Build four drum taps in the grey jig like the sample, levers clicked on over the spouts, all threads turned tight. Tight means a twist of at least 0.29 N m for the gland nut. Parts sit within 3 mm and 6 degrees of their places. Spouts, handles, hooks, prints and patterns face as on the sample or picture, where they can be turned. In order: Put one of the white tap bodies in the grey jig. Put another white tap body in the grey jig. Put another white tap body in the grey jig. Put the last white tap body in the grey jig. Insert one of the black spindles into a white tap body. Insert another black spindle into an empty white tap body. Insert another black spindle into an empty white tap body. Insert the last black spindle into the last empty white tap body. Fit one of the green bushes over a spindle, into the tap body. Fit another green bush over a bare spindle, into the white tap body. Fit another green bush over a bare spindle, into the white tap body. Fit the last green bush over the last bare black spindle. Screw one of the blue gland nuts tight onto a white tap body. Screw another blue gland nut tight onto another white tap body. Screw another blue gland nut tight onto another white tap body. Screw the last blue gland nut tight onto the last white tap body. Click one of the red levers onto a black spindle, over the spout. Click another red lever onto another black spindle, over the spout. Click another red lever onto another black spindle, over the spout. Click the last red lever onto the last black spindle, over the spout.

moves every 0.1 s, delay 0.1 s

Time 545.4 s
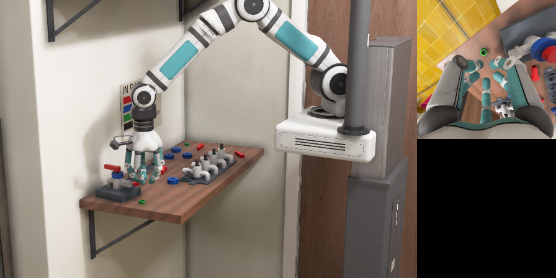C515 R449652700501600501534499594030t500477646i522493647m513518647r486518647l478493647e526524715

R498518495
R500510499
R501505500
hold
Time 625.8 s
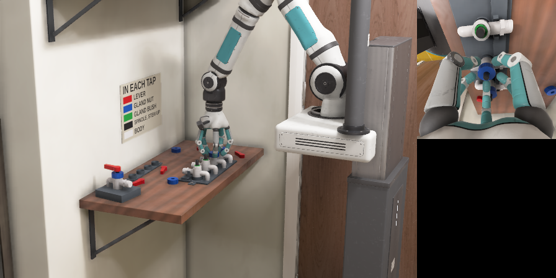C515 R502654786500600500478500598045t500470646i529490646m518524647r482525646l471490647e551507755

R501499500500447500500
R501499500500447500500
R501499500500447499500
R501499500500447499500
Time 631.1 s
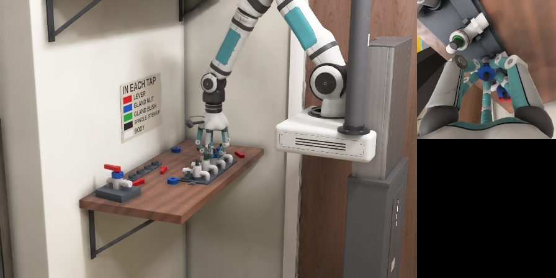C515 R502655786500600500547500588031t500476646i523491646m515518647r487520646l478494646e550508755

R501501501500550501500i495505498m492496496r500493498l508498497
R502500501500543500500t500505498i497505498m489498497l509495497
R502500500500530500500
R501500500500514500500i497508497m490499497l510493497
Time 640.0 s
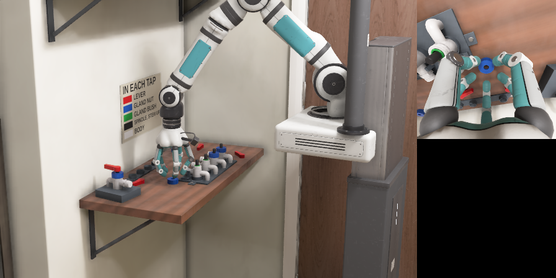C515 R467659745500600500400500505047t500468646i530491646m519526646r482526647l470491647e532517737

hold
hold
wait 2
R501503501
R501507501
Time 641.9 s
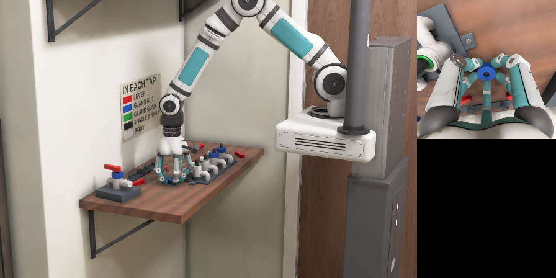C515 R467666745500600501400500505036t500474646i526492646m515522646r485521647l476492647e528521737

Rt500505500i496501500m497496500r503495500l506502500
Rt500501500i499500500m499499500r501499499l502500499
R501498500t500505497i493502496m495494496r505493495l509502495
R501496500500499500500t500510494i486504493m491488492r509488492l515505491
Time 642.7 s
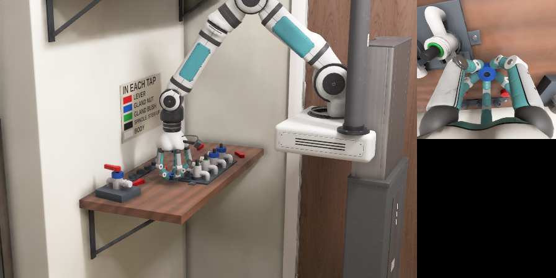C515 R468661745500600501401500484030t500478646i523492646m514519646r487518646l479494646e530519737

R504478501500460500500
R505479501500457499500
R505480502500456499500
R506482502500455500500
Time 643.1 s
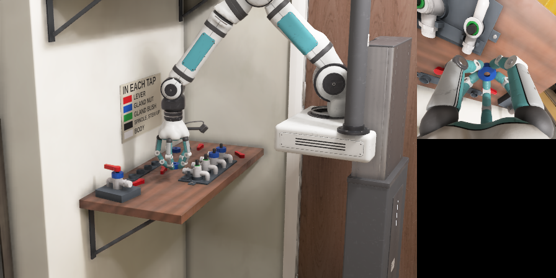C515 R469652745500600501428501431030t500477646i523492646m514519646r487518646l479494646e536514736

R508483503500455500500
R510484503500456500500
R513487504500456499500l518504491
R515490505500456499500
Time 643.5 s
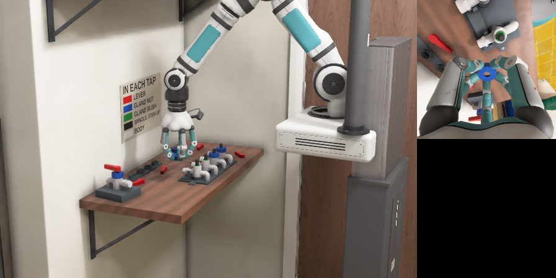C515 R472645746500600501486501401030t500477646i523492646m514519646r487518646l479494646e542509736

R516493505500456500500
R518495505500456500500
R519498506500456500500
R519500507500458500500
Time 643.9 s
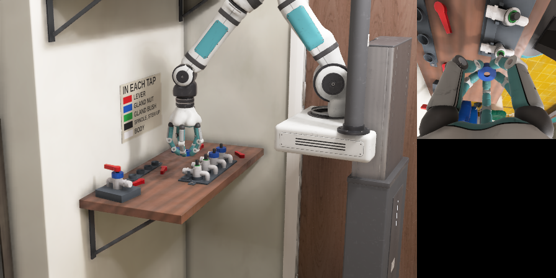C515 R479643749500600501550501413030t500477646i523492646m514519646r487518646l479494646e547506736

R518503506500462499500
R516504505500467499500
R513505504500475500500
R509505503500483500500
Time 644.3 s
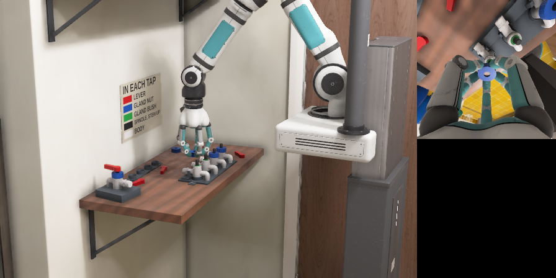C515 R486644751500600501587500451030t500477646i523492646m514519646r487518646l479494646e550504737

R506503501500490500500
R503502501500495500500
R501500501500498500500
hold
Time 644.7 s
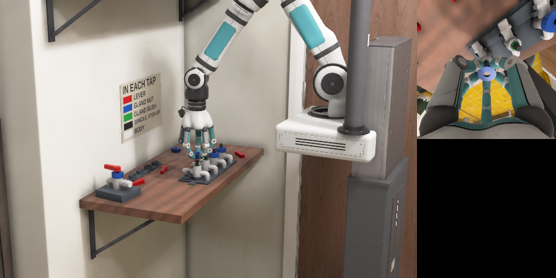C515 R488646751500600501593500463030t500477646i523492646m514519646r487518646l479494646e550504738

hold
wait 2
R501504500i484507492m491484491l518503491
R501509500
R501511500
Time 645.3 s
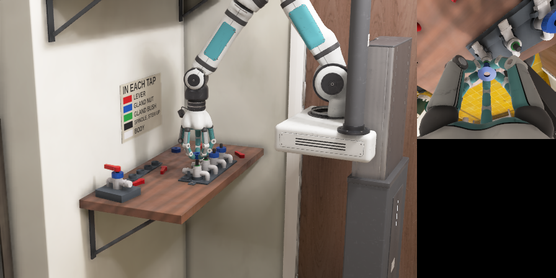C515 R487647751501600501593500463030t500477646i523492646m514519646r487518646l479493646e550504738

R501510501
R501508501
R501506500
R501505500
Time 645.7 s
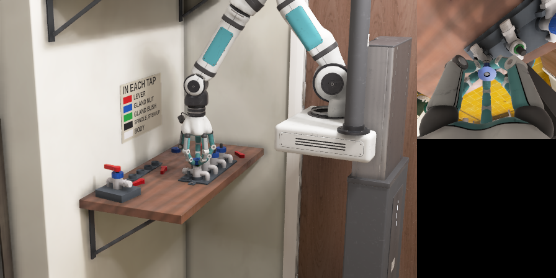C515 R487651752501600501593500463030t500477646i523493646m514519646r487518646l479493646e546506739

R502504500
R501502501
R501501501
hold
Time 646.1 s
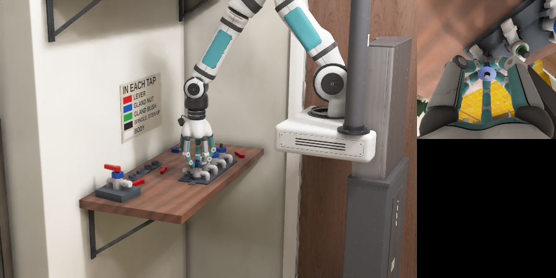C515 R487653751501600501593500463030t500477646i523493646m514519646r487518646l479493646e545507739

hold
R502500500500512501500
R502500500500526501500
R501500500500539500500
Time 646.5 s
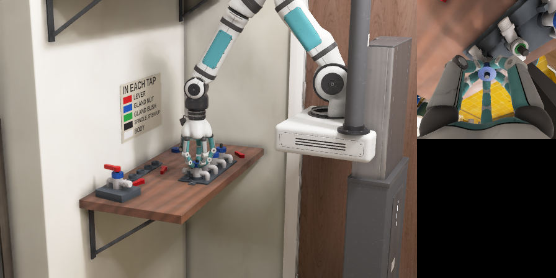C515 R487654751500600501588500452030t500477646i523492646m514519646r487518646l479493646e545507739

R501500501500548500500t500513494i483507491r509486492l518504491
R501500501500552500500
R502500501500553501500
R502500501500553501500
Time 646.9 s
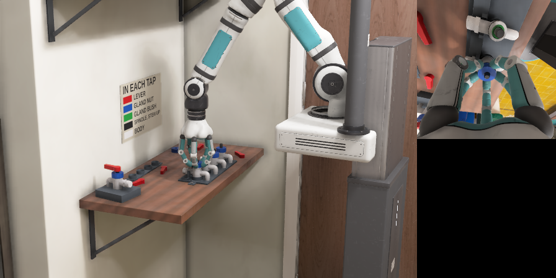C515 R487654752500600501535500406030t500477646i523492646m514519646r487518646l479493646e545507739

R502500500500553500500
R502500500500553500500
R502500500500553500500
R502500501500553501500
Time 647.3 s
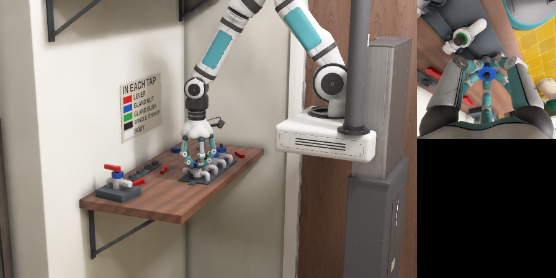C515 R487654752500600501458501409030t500477646i523492646m514519646r487518646l479493646e545507739

R501500500500554501500
R501500500500554500500
R501500500499553500500
R501500500500553501500
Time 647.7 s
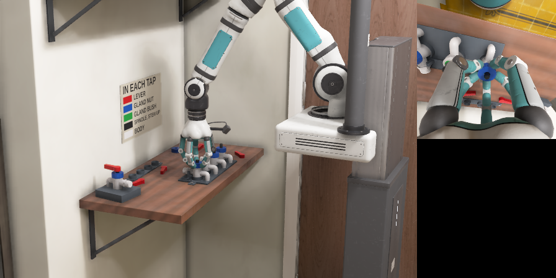C515 R488654752500600501406501466030t500477646i523492646m514519646r487518646l479493646e545507739

R502500500500553501500
R501500500500553501500
R501500500500553500500
R501500500500553500500
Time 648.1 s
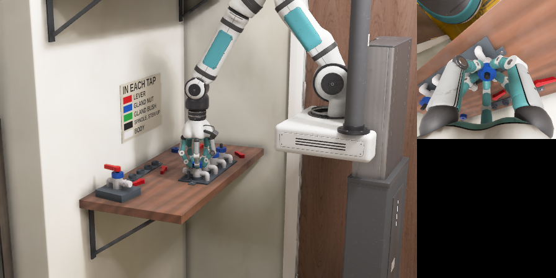C515 R488654752500600501410500543030t500477646i523492646m514519646r487518646l479493646e545507739

R501500500500553501500
R501500500500553501500
R501500500500554501500
R500500500500554501500
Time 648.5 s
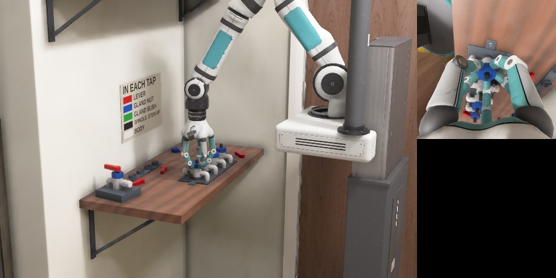C515 R488654751500600501467500594030t500477646i523492646m514519646r487518646l479493646e545507739

R500500500500553501500
R501500501500553501500
R501500501500553500500
R500500501500553500500
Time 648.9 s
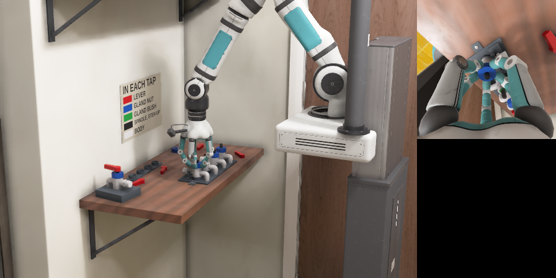C515 R488654751500600501544500590030t500477646i523492646m514519646r487518646l479493646e544508739

R500500501500553501500
R501500501500553501500
R502500501500551500500
R501500501500547500500
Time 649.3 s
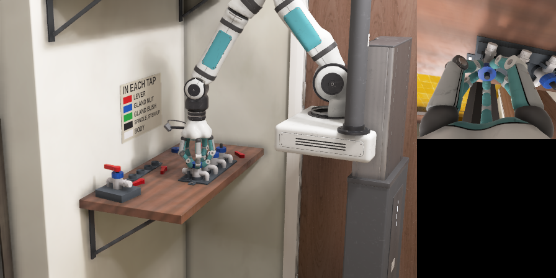C515 R487654751500600500595500532030t500477646i523492646m514519646r487518646l479493646e544508739

R501500500501532500500
R501500500501514500500r508486493
hold
hold
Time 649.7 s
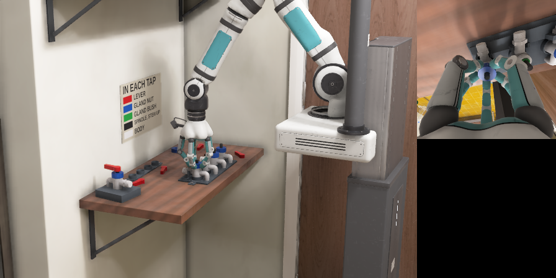C515 R487654751500600501600500494030t500477646i523492646m514519646r487518646l479493646e544508739

R502499501500500500500t500509496i489505494m494489494r505491495l512503494
R502498501500501500500t500502499i497501499m498497499r501498499l503501499
Rt500499500i501500500m500501500r500501500l499500500
R501498501500498500500m500501500
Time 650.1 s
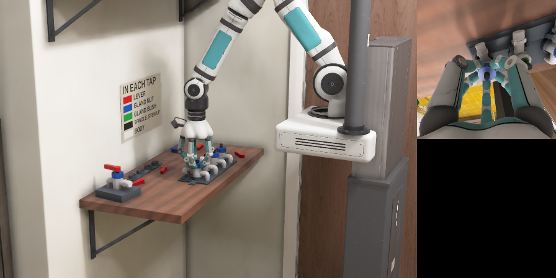C515 R487654751500600501600500493031t500477647i523492646m514520647r486519647l478493647e544508739

R501497500500489500500t500499500i501500500m501500500r500500499
R501497500500477500500m501500499r499500499l500499499
R502498500500463500500t500497499i503499499m502502499r498503499l497498499
R501499501500452500500t500494500i506498500m504505500r496505500l493498500
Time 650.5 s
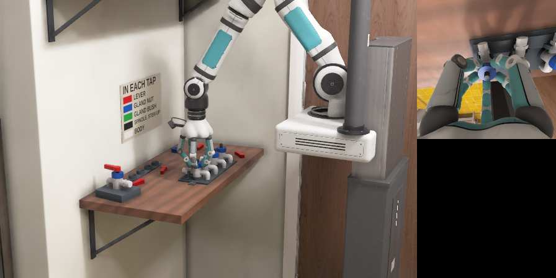C515 R487653751501600501599499517035t500475647i525492647m516521646r486520646l477493646e545507739

R501499501499448500500t500494500
R501499500499447500500t500497501i503499501m501502501
R501499500500447500500t500499500
R501499500500447500500i499500500
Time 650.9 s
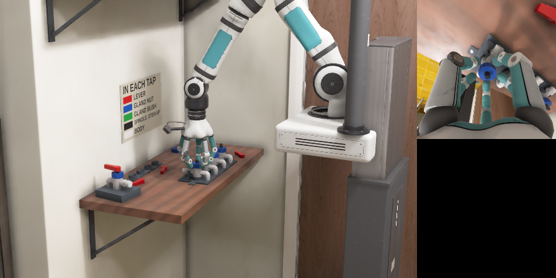C515 R487653751500600500559499581046t500469647i530490647m519525647r482524646l471491647e545507739

R501499501500447500500
R501499501500447500500
R502499500500447500500
R502500500500447500500
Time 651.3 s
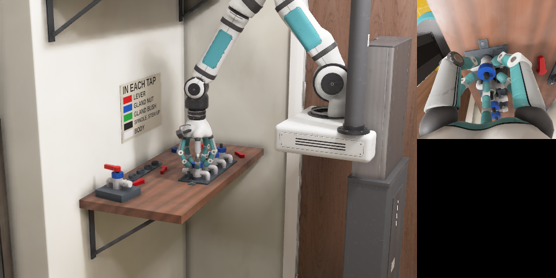C515 R487653752500600501484499599045t500469647i529490647m518525647r482524646l470491647e545507739

R501500500500446500500
R501499501500446499500
R501499501500447499500
R501499500499447500500
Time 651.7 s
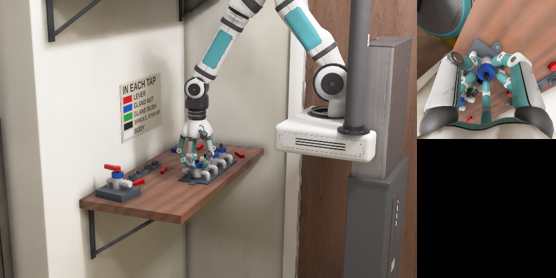C515 R488653752500600501418500557045t500469647i529490647m518524647r482524646l470491647e545507739

R501499500499447500500
R501499501500447500500
R501499501500447500500
R501499500500447500500
